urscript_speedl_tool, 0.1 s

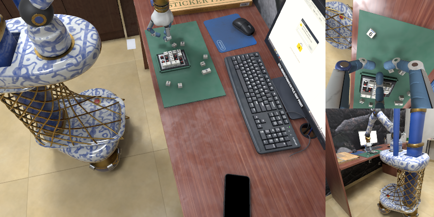R -35 873 906, 0 100 0, 100 0 -9, 21, tips 0 -19 133, 16 9 133, -16 9 133. Base. Camera 1672, -4 85 52, 100 4 0

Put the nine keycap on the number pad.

speedl(in_tool([0.126, -0.161, 0.031, -0.02, -0.01, 0.58]), a=5)
rq_move(216)
set_thumb([0.000, 0.000, 0.000])
set_index([0.000, 0.000, 0.000])
set_middle([0.000, 0.000, 0.000])
set_base([0.000, 0.000, 0.00])
